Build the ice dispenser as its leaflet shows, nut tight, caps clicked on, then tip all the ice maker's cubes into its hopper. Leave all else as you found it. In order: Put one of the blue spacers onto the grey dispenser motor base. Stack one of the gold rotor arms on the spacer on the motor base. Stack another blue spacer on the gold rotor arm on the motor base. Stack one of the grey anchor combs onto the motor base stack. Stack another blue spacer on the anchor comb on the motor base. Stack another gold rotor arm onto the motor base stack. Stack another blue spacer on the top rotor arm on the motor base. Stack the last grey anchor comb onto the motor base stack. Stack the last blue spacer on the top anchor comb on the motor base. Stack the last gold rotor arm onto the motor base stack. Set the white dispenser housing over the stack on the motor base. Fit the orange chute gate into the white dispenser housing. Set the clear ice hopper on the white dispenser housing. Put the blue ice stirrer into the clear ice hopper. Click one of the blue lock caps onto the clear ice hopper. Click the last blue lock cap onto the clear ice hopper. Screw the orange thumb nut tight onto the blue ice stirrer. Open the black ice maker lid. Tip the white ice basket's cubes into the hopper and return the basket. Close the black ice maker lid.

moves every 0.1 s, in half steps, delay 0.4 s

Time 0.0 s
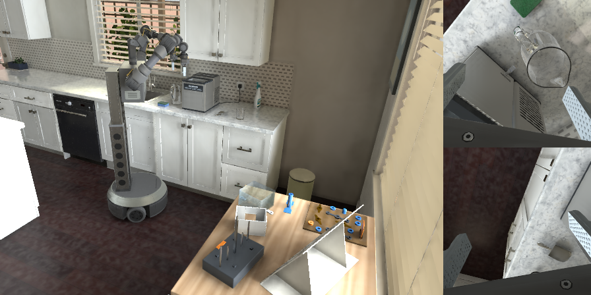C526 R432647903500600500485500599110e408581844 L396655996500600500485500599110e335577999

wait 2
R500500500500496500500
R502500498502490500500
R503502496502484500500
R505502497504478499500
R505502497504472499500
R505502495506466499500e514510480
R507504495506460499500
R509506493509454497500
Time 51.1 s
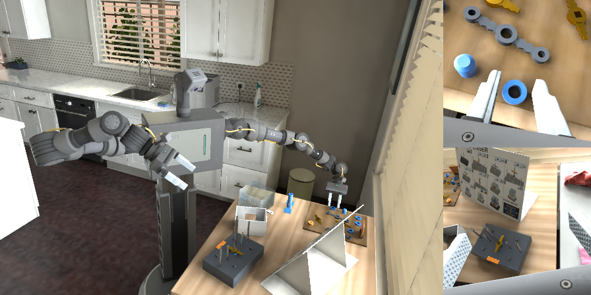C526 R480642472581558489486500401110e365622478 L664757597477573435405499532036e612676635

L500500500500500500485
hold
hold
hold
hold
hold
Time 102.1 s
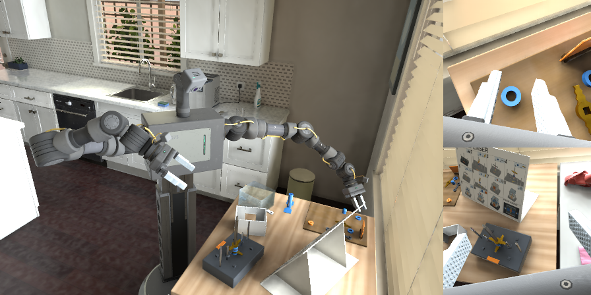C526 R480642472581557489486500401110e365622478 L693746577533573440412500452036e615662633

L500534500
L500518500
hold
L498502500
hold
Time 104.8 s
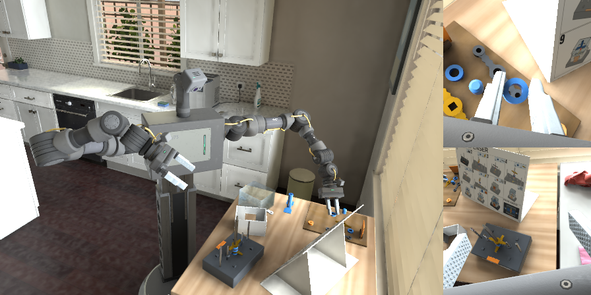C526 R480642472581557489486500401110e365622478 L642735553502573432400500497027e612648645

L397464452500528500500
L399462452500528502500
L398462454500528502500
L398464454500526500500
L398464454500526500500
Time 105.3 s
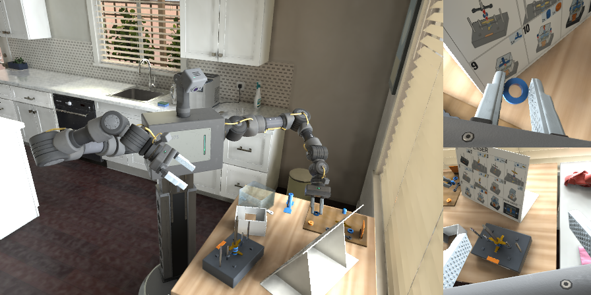C526 R480642472581558489486500401110e365622478 L618727542487573433402500519027e613648643

L396464454500528500500e517524438
L398464454500528500500e516518428
L399462452500528500500
L398464454502526502500
L398464456502526502500
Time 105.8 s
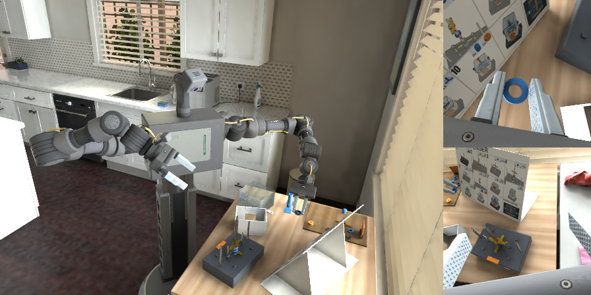C526 R480642472581558489486500401110e365622478 L592717530472573438409500542027e616654634

L398464456500528500500
L400462457500528500500
L398462454500528500500
L398464454500526500500
L398464454500526500500
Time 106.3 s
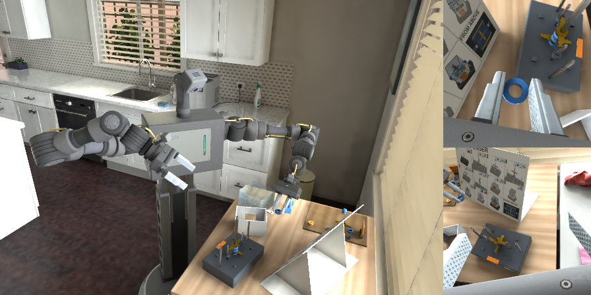C526 R480642472581558489486500401110e365622478 L566708518457573447422499562027e619658612

L398462456500526502500
L421470466500522502500
L458484483
hold
hold
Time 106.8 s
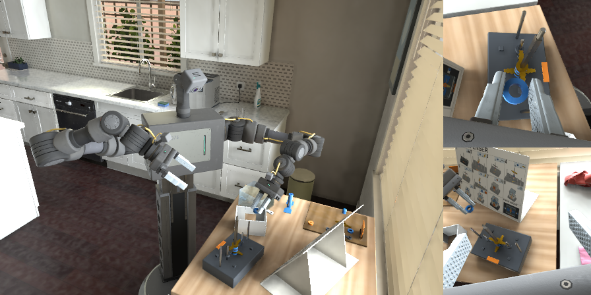C526 R480642472581558489486500401110e365622478 L540699507446573459439500579027e615659583

L504500503498500500500
hold
hold
hold
hold
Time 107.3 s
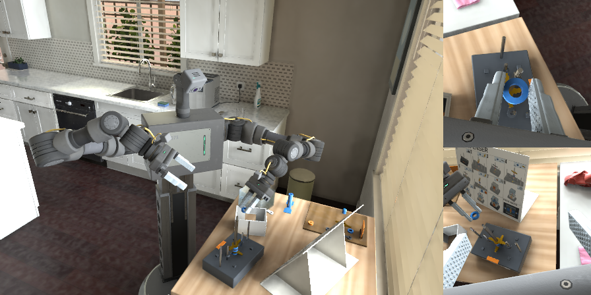C526 R480642472581558489486500401110e365622478 L530695502442573464447499585027e611657571

hold
L500502502
hold
hold
hold
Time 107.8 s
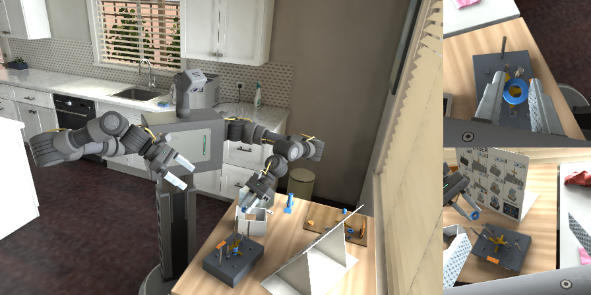C526 R480642472581557489486500401110e365622478 L530695502442573464447500585027e611657571

hold
L489502494
L476506488
L466510484
L466510484
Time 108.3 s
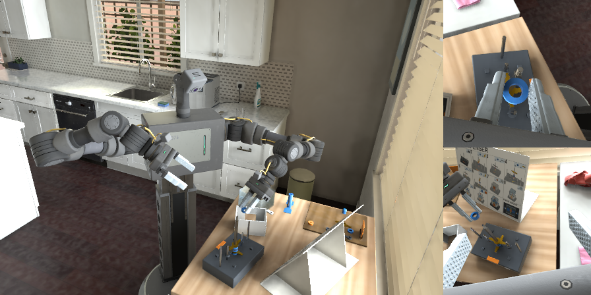C526 R480642472581557489486500401110e365622478 L530695502442573464447500585027e611658571

L475512490
L487516494
L496522499
L498526500
L500530500
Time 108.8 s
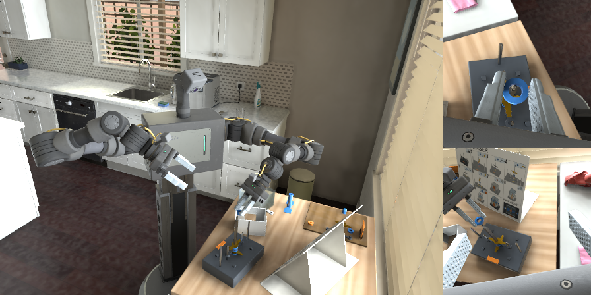C526 R480642472581558489486500401110e365622478 L524697500442573464447500585027e608659565

L500536500e501514506
L500550500e499526508
L500562500e496540510
L500570502e496546511
L500572502
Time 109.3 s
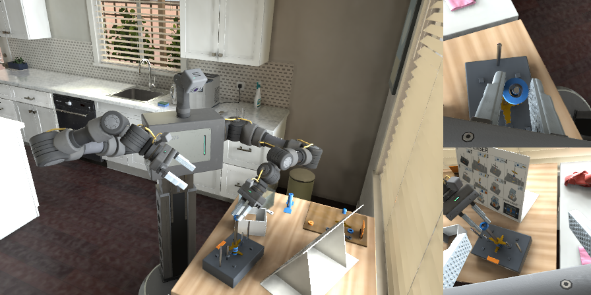C526 R480642472581558489486500401110e365622478 L522703499442573464447500585027e607663564

L500572500
L500570500
L500566500
L500556500
L500540500
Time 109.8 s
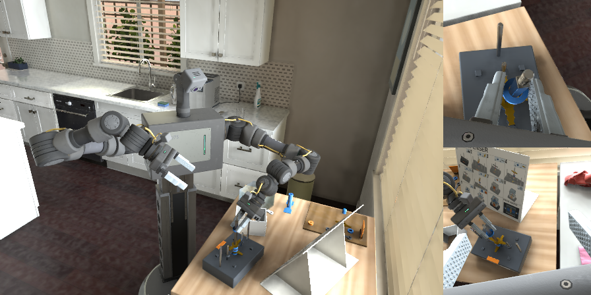C526 R480642472581558489486500401110e365622478 L522718499442573464447500585027e606672567

L500524502
L500512502
L500504500500500500510
L500500500500500500509
hold
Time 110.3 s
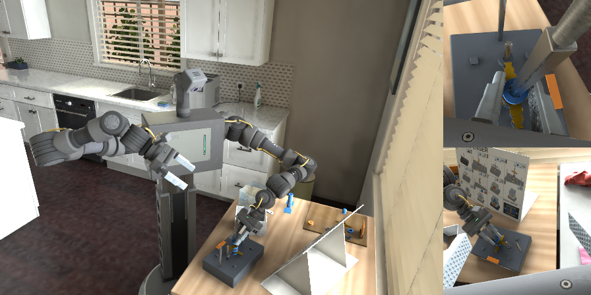C526 R480642472581558489486500401110e365622478 L522733499442573464447500585027e604681569

hold
hold
L500498500
hold
hold
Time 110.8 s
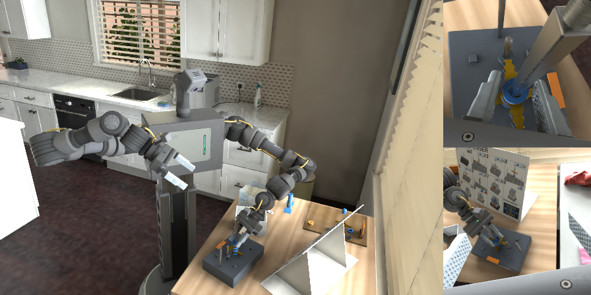C526 R480642472581558489486500401110e365622478 L522735499442573464447500585036e604682569

hold
L524466514500494500500
L550434527500488498500
L573430537500484498500
L579450536502480500500
L578474531504472501500
L575490523504466501500
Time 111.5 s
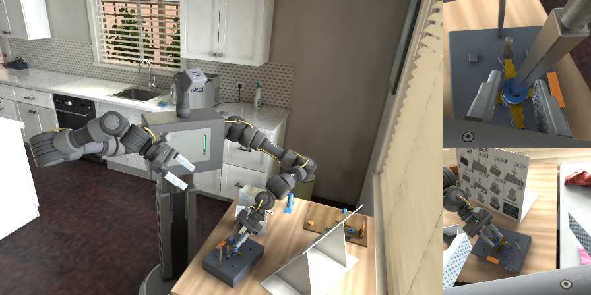C526 R480642472581557489486500401110e365622478 L523733500442573463446500584036e605681571

L578502521504462501500
L583508524504460501500
L587512527504460499500
L589514527504462499500e511478569
L593514528504462499500e508478570
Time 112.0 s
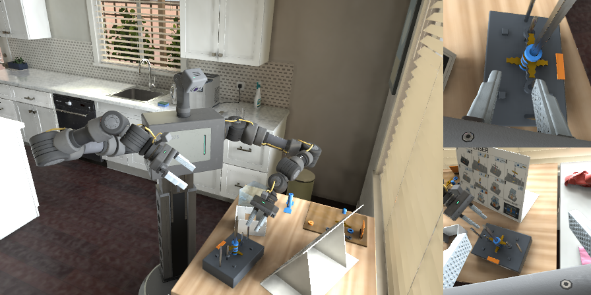C526 R480642472581557489486500401110e365622478 L542722508452574453429499571036e614671588

L591514528502462500500e504478570
L589514527502460500500
L591514528504460499500
L591512528504460499500
L590512530504462499500
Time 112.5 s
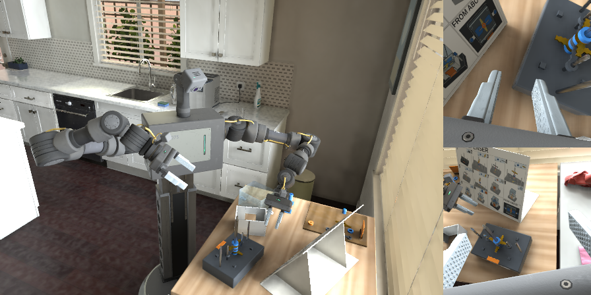C526 R480642472581557489486500401110e365622478 L565725514470576442410497543036e618667607

L590514530504462501500
L592514530504460501500
L590514530502460498500
L590514532502462498500
L588514531504462499500
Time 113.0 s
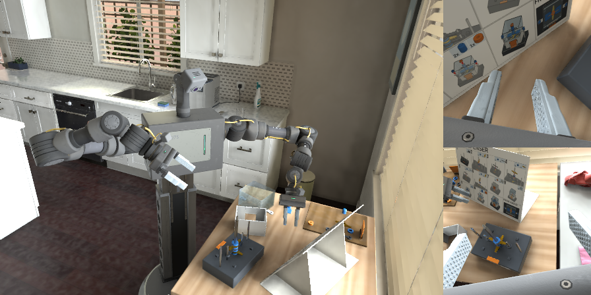C526 R480642472581557489486500401110e365622478 L588728521491578438401496509036e618662621

L592512532504460499500
L590514532504460501500
L592514534504460501500
L590514534504462499500
L590512534504460499500
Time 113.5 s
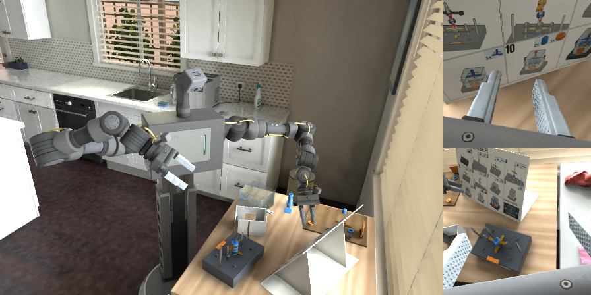C526 R480642472581557489486500401110e365622478 L611732529512580441403496475036e617659629

L586512533504460499500
L582514532504460499500
L572514529504462499500
L565518525504462499500
L555538522502470500500
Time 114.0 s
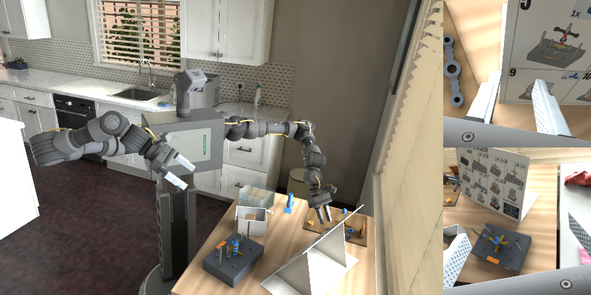C526 R480642472581558489486500401110e365622478 L634735537531582451418498443036e616658631

L548556518502480500500
L530544513502490500500e502508486
Le501500492
hold
hold
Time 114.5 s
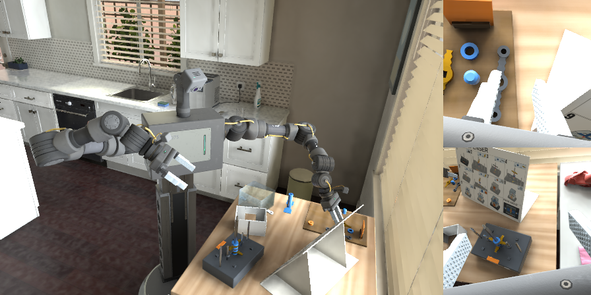C526 R480642472581557489486500401110e365622478 L653742545545583467441500419036e617662626

hold
L500500500
L500504500
L500526502
L500548502
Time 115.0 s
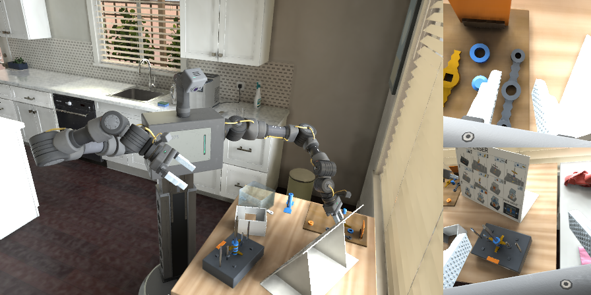C526 R480642472581557489486500401110e365622478 L656746546546583469444500417036e617662625

L500556502
L500550500
L500536500
L500520500
hold
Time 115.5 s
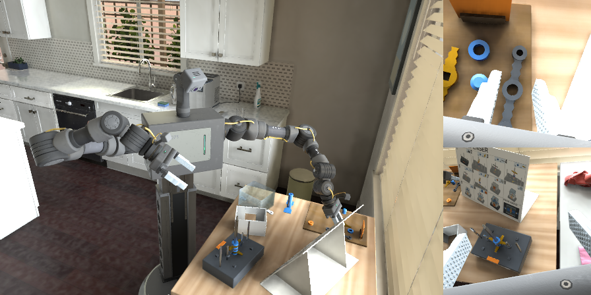C526 R480642472581557489486500401110e365622478 L656751546546583469443500418036e617664624

hold
hold
L500500500498500500485
hold
hold
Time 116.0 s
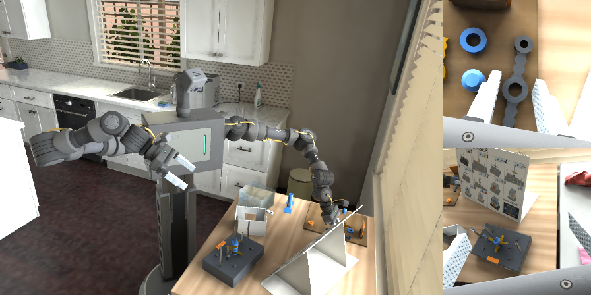C526 R480642472581557489486500401110e365622478 L656759546546583469443500418036e617668622

hold
L500476500500502500500
L500434498500506500492
L498398498500510500500
L494384499502512500500
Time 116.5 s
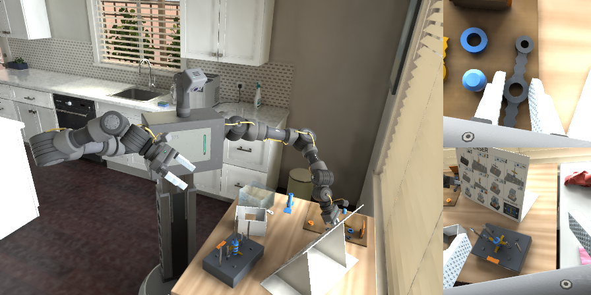C526 R480642472581558489486500401110e365622478 L656759546546583468443500418027e616668622

L485388495500512500500
L470396487500514500500
L449412479500522500500
L432430472502532500500
L415450465500538500500
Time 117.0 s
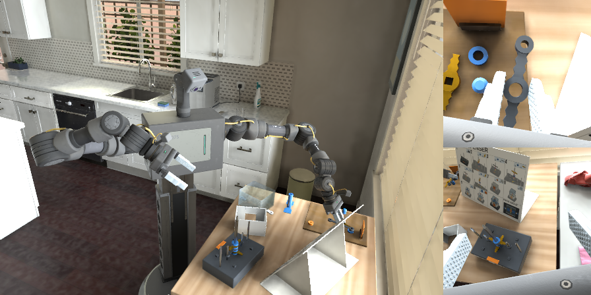C526 R480642472581557489486500401110e365622478 L655738546544583465438500422027e617658629

L401466461500540500500
L391474459500540502500
L390476457500538502500
L392476457500538502500
L390476457502538500500
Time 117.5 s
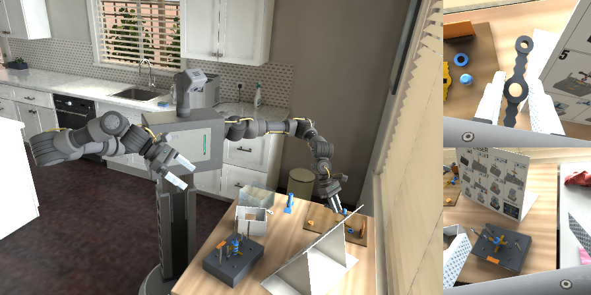C526 R480642472581558489486500401110e365622478 L639720539535583455421500439027e616654631

L391476459502538500500e509504449
L391476459500538500500
L391476461500538500500
L389476461500538500500
L391476461500538502500
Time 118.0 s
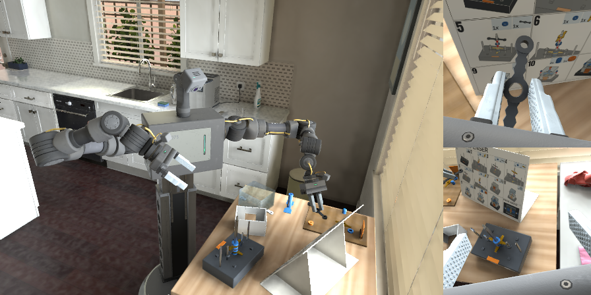C526 R480642472581558489486500401110e365622478 L614714530519583447406500466027e618656625

L391476461500538502500e499488423
L389476461502538500500e498472415
L391474463500538500500e492472413
L391476463500538500500e488468413
L391476463500538502500e483474412
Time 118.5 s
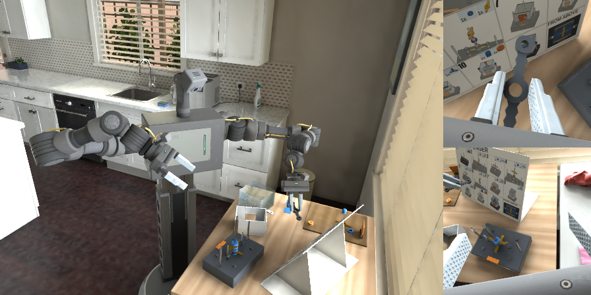C526 R480642472581558489486500401110e365622478 L586708520501583444400501498027e619657608

L391474463500538500500e476478405
L392476465500538500500e469484406
L391476463500538500500
L393476463500538502500
L413480473500530502500
